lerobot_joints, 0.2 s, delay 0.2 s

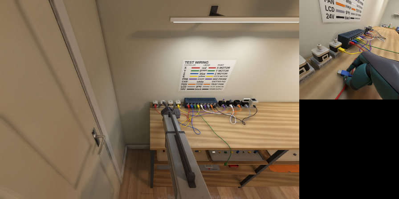R joints 16 73 165 -44 -45 111, 753 -290 866, 51 -2 -86, -4 -100 0, 0, tips 15 36 122, 16 63 122, 6 33 79, -8 29 72, -16 30 63. Torso joints 714. Base. Camera 36 145 1704, 74 -23 -64, -30 -95 0
{"j1.pos": 16.3, "j2.pos": 73.5, "j3.pos": 165.4, "j4.pos": -44.1, "j5.pos": -44.6, "j6.pos": 110.6, "grip.pos": 0, "thumb_x.pos": 15.3, "thumb_y.pos": 35.9, "thumb_z.pos": 121.6, "index_x.pos": 15.9, "index_y.pos": 62.6, "index_z.pos": 122.3, "middle_x.pos": 6.4, "middle_y.pos": 32.8, "middle_z.pos": 79.2, "ring_x.pos": -8.3, "ring_y.pos": 29.4, "ring_z.pos": 72.1, "little_x.pos": -16.5, "little_y.pos": 30.2, "little_z.pos": 62.6, "t1.pos": 713.6, "forward.pos": 0.0, "left.pos": 0.0, "turn_left.pos": 0.0}

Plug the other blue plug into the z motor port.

{"j1.pos": 16.3, "j2.pos": 73.8, "j3.pos": 165.0, "j4.pos": -43.9, "j5.pos": -44.8, "j6.pos": 110.3, "grip.pos": 0, "thumb_x.pos": 15.8, "thumb_y.pos": 43.4, "thumb_z.pos": 119.2, "index_x.pos": 16.8, "index_y.pos": 55.9, "index_z.pos": 121.3, "middle_x.pos": 7.0, "middle_y.pos": 31.7, "middle_z.pos": 74.0, "ring_x.pos": -8.2, "ring_y.pos": 28.1, "ring_z.pos": 67.1, "little_x.pos": -15.5, "little_y.pos": 30.2, "little_z.pos": 59.6, "t1.pos": 713.6, "forward.pos": 0.0, "left.pos": 0.0, "turn_left.pos": 0.0}
